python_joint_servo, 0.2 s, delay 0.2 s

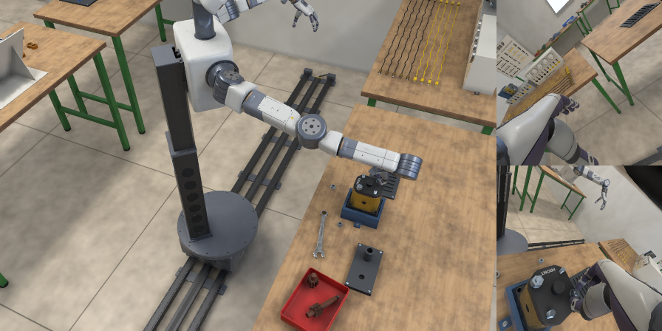R joints 74 54 -53 15 102 -107 -116, 515 -593 181, 2 8 -100, 19 98 8, 7, tips 16 31 124, 15 62 125, 7 45 63, -10 42 56, -22 42 51. L joints 60 53 -41 65 87 -75 -40, 645 425 217, 0 0 -100, -76 65 0, 96, tips 15 10 123, 21 -103 125, 4 -104 126, -13 -104 122, -29 -103 103. Torso joints 817. Base. Camera -217 -1457 1372, 19 66 -73, 95 -30 -3
right.servo_j([1.297, 0.941, -0.928, 0.264, 1.772, -1.872, -2.017])
right.gripper.move(0.007)
right.move_thumb(0.016, 0.031, 0.124)
right.move_index(0.015, 0.062, 0.125)
right.move_middle(0.007, 0.045, 0.063)
right.move_ring(-0.010, 0.042, 0.056)
right.move_little(-0.022, 0.042, 0.051)
left.servo_j([1.050, 0.934, -0.707, 1.138, 1.515, -1.306, -0.703])
left.gripper.move(0.096)
left.move_thumb(0.015, 0.010, 0.123)
left.move_index(0.021, -0.103, 0.125)
left.move_middle(0.004, -0.104, 0.126)
left.move_ring(-0.013, -0.104, 0.122)
left.move_little(-0.029, -0.103, 0.103)
torso.move(0.817)
base.move(0.000, 0.000, 0.000)

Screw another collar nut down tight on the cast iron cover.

right.servo_j([1.311, 0.929, -0.937, 0.242, 1.757, -1.883, -2.039])
right.gripper.move(0.005)
right.move_thumb(0.015, 0.035, 0.124)
right.move_index(0.015, 0.065, 0.125)
right.move_middle(0.006, 0.043, 0.074)
right.move_ring(-0.010, 0.041, 0.066)
right.move_little(-0.021, 0.039, 0.060)
left.servo_j([1.051, 0.931, -0.708, 1.133, 1.515, -1.307, -0.706])
left.move_middle(0.004, -0.105, 0.126)
left.move_little(-0.028, -0.103, 0.103)
